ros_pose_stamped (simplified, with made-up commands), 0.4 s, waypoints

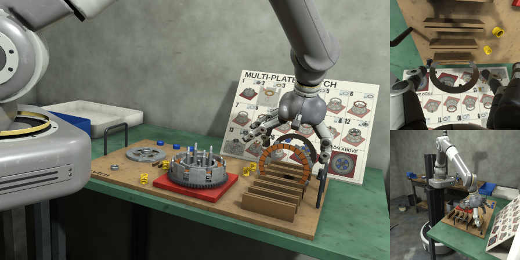R 745 -62 92, 30 23 -92, -39 92 10, 130, tips 0 -79 176, 30 124 157, 0 75 178, -30 124 157. Camera -69 -545 360, 66 71 -25, 74 -66 7
pose: {position: {x: 0.7452, y: -0.0620, z: 0.0924}, orientation: {x: -0.187, y: 0.963, z: 0.087, w: 0.174}}
gripper: {position: 0.1304}
thumb: {thumb_x: 0.0000, thumb_y: -0.0787, thumb_z: 0.1762}
index: {index_x: 0.0303, index_y: 0.1242, index_z: 0.1571}
middle: {middle_x: 0.0000, middle_y: 0.0750, middle_z: 0.1782}
ring: {ring_x: -0.0303, ring_y: 0.1244, ring_z: 0.1571}

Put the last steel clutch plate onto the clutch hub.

pose: {position: {x: 0.7442, y: -0.0611, z: 0.0811}, orientation: {x: -0.186, y: 0.963, z: 0.086, w: 0.175}}
gripper: {position: 0.1264}
thumb: {thumb_x: 0.0000, thumb_y: -0.0771, thumb_z: 0.1767}
index: {index_x: 0.0303, index_y: 0.1236, index_z: 0.1576}
middle: {middle_x: 0.0000, middle_y: 0.0718, middle_z: 0.1787}
ring: {ring_x: -0.0303, ring_y: 0.1234, ring_z: 0.1580}
